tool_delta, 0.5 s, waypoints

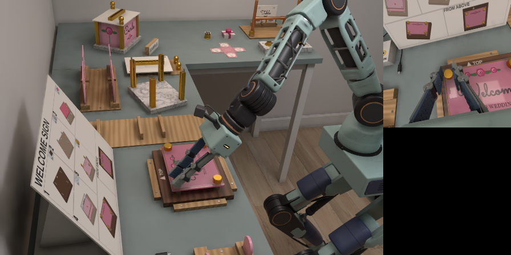R 7 682 772, -63 76 -17, -27 -1 96, 23. Base. Camera 761, 3 57 82, 100 -6 0

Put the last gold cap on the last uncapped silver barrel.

R496500504500500500511 B500500500
